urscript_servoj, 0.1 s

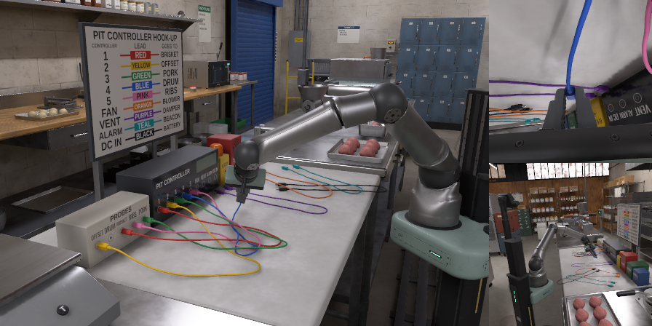R joints -20 50 -42 81 -17 63 111, 594 -216 50, -22 -69 -69, 92 -38 9, 12. Torso joints 430. Camera 1083 930 478, -38 -89 -26, -92 39 1
servoj([-0.3408, 0.8691, -0.7374, 1.4180, -0.2905, 1.1070, 1.9369])
rq_move(228)
set_torso([0.430])

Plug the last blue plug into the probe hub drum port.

servoj([-0.3810, 0.7990, -0.7433, 1.4685, -0.3220, 0.9833, 1.9223])
rq_move(255)
